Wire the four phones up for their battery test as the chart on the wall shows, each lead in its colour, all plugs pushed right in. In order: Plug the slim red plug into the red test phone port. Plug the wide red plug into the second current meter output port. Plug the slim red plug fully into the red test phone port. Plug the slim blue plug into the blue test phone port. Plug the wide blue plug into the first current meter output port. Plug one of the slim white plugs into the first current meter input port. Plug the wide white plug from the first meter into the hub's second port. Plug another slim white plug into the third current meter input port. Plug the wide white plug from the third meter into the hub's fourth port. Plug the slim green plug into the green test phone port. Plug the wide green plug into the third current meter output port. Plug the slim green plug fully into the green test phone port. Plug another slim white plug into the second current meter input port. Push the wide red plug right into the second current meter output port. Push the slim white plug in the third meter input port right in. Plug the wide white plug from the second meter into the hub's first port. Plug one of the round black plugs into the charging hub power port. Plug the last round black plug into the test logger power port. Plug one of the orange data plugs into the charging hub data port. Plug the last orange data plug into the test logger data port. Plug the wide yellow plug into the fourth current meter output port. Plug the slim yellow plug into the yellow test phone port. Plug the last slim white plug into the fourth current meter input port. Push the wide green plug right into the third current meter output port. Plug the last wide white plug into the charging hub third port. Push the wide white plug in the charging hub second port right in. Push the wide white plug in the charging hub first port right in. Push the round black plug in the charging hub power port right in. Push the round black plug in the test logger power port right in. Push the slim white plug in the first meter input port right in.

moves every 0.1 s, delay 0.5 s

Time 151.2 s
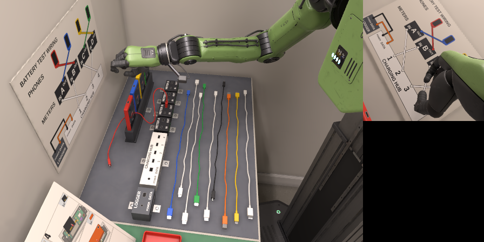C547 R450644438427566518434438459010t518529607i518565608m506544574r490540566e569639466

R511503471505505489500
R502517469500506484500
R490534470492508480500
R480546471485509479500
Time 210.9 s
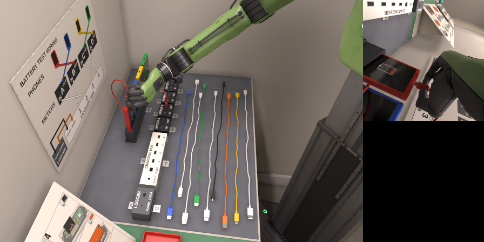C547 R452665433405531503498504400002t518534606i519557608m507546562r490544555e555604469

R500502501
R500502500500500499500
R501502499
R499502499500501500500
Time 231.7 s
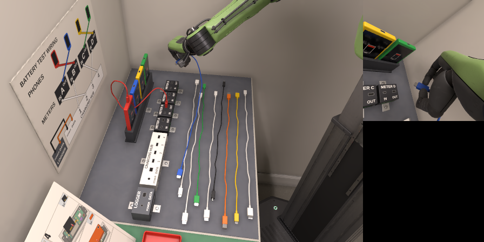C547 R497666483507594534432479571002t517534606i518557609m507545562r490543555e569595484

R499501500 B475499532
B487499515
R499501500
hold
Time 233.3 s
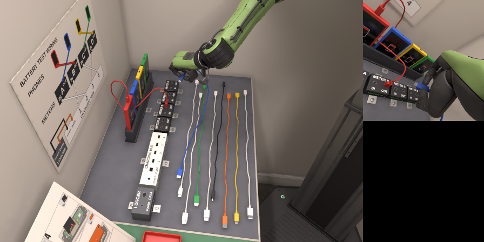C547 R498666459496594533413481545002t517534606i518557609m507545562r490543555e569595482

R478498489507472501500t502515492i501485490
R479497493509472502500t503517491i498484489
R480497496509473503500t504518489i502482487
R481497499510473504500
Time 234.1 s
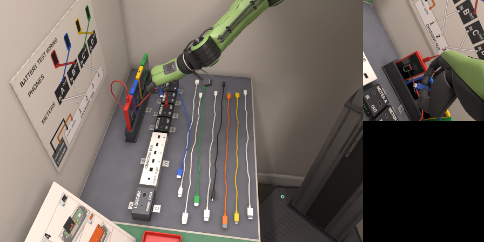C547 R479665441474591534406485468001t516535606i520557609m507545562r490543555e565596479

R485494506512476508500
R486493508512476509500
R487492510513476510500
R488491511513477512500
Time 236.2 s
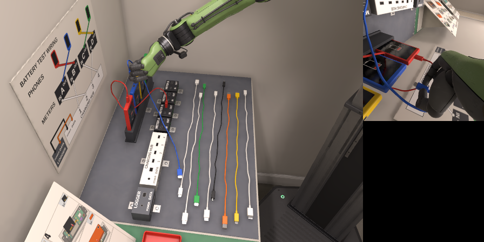C547 R454656453410541511492508401002t518534607i518557609m507545563r490544555e559592478

hold
R502509500502499503500t501511495i502489494
R503518501504500506500
R503519501
R502513500501501503500
R502508500
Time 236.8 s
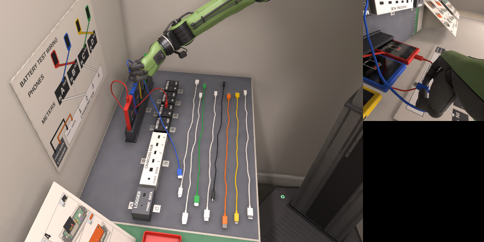C547 R454656453410541511492508401002t518534607i518557609m507545563r490544555e559592478

R501504499
R500501500
hold
R500500500499500500500
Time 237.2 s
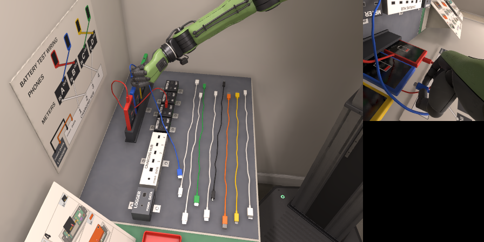C547 R455662454407536513491511401002t518534607i518557609m507545563r490544555e560598474

hold
R500500499500500500500
hold
hold
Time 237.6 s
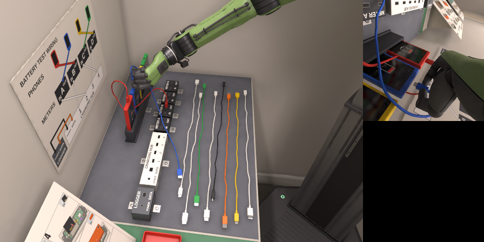C547 R456663454407534513490511401002t518534607i518557609m507545563r490544555e561600472

R501501500500500501500
R501503499
R500503499500500501500
R500502499500500501500
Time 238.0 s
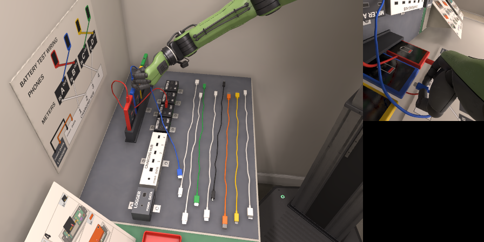C547 R455663453407534513490511401002t518534607i518557609m507545563r490544555e561600472

R499501499
R498501499500501501500
hold
hold
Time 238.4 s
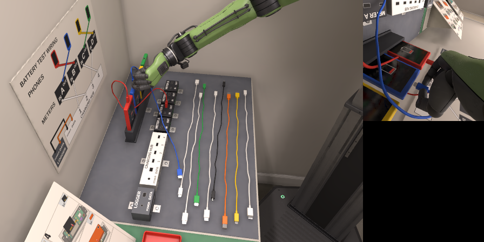C547 R456664453407534513490510401002t518534607i518557609m507545563r490544555e561601472

R503500501500499499500
R505500502
R504501502500499499500t502512494i503488493
Rt502514492i503486491
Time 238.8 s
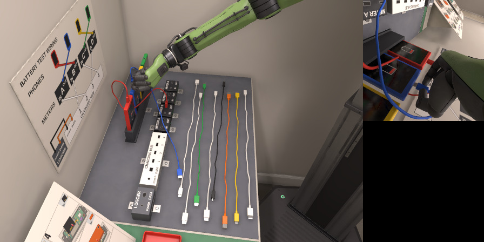C547 R455665453406532514489510401002t517534607i518557609m507545563r490544555e560602470

R499501501500501500500t502515491i502484489
R497502500500501501500t503517490i499483487
R498502499t503513493i501486491m500500499
R500502499t503511495i502489493
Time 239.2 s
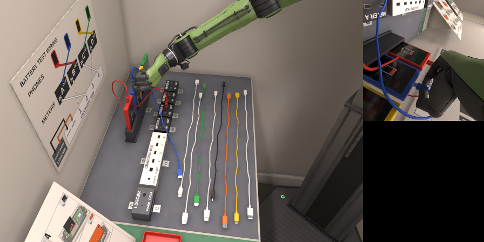C547 R456665453406533512491510401002t518534607i518557609m507545563r490544555e561601471

Rt503512494i502488493
R500502500500500500500t504514493i503486491
Rt504516491i503485489m500500501
Rt504518490i504483488
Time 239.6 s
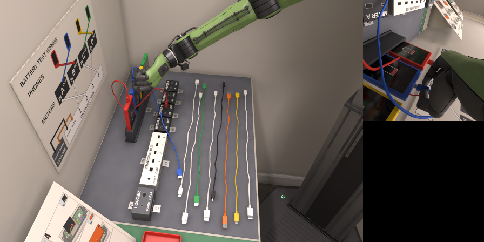C547 R456665454406532513490510401002t516534607i518557609m507545563r490544555e561602470

R501500501t505521487i505480485
R503496501500498498500t505522487
R504491500500496497500
R503491500t503518489i504483488m500500499
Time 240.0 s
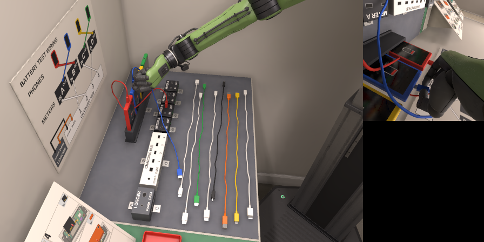C547 R456665453406532513490510401002t516534607i518557609m507545562r490544555e561602470

Rt502514492i503487491r500500499
Rt501511494i502489493
hold
Rr500500501
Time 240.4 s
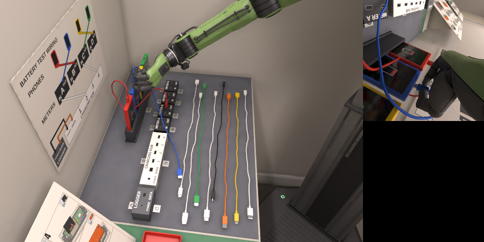C547 R456664453407534512492510401002t518534607i518557609m507545563r490544555e561601471

hold
R501499499501501498500
R503499498502504493500
R507501498503505492500
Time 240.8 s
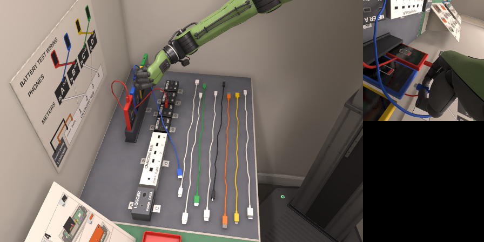C547 R457663453407535510493510401002t518534607i518557609m507545562r490544555e561599474

R511505499504502494500
R510511501501501498500
R505518502497501501500
R502521501495502503500
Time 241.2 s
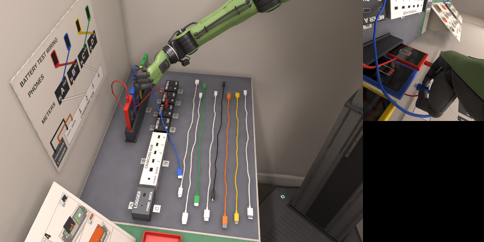C547 R457663453408537511492512401002t518534607i518557609m507545562r490544556e561598474

R500521500496503504500
R499517499498503503500
R498511499500503502500
R497505500500502502500
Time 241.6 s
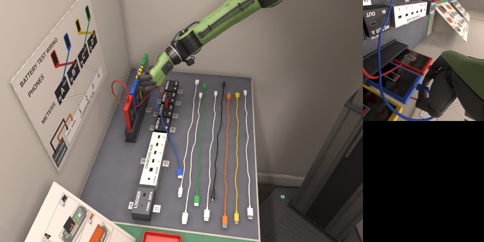C547 R461666454411543516489515402002t518534607i518557609m507545562r490544556e563596477

R496502500
R497501500501501501500
R498500500501501500500
hold
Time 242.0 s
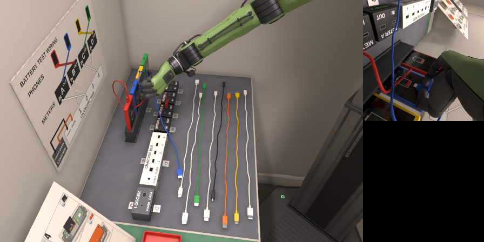C547 R461674454410539518485509402002t518534607i518557609m507545562r490544556e563605469

R501499500
hold
hold
R499500500
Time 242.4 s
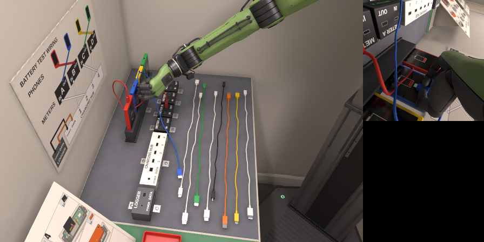C547 R459675454409537520483510402002t518534607i518557609m507545562r490544556e562607466

R498500500500500501500
hold
hold
hold
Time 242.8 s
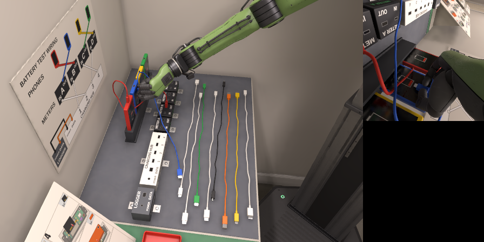C547 R459675454410538520483510402002t518534607i518557609m507545562r490544556e562607466

Rt501509495i501491495m500500501
Rt501507496i501493496
Rt501506497i501494497
R499499500t501505497i501495497r500499501
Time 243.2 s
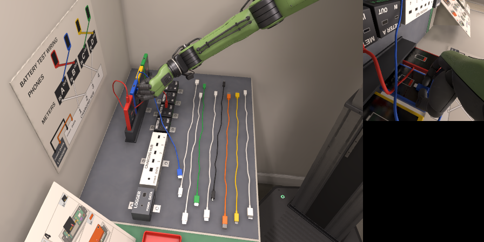C547 R459675454409537520482510402002t518534607i518557609m507545562r490544556e562607465

Rt501504498i501496497m500499502
R498500500500501501500i501496498m500499503r500499502
R498500500t500504498m500499503r500499503
Rm500500503
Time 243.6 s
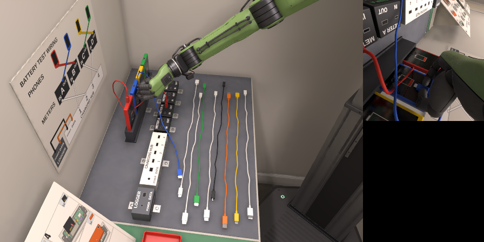C547 R459675454409537520482510402002t518534607i518557609m507545563r490544556e562607465

R499500500m500500502r500499502
hold
hold
hold
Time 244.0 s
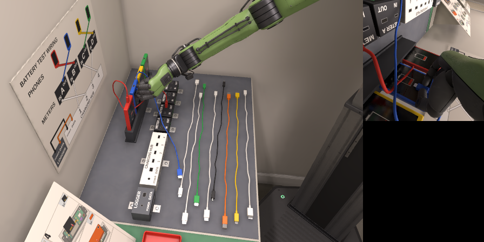C547 R458675454409536521482509402002t519534607i519557609m507544565r490542557e562607465

R499500500
hold
R498500500500500501500
Rt500503499i500497498m500500501r500500501
R498500500
R497500500m500500502
Rr500500501
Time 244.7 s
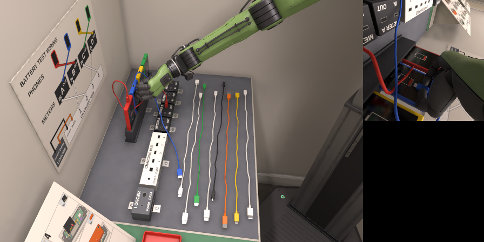C547 R458675454409536521481509402002t519534607i519557609m507544567r490541560e561607464

R497499500500500500500
hold
Rr500500501
R498500500500500500500
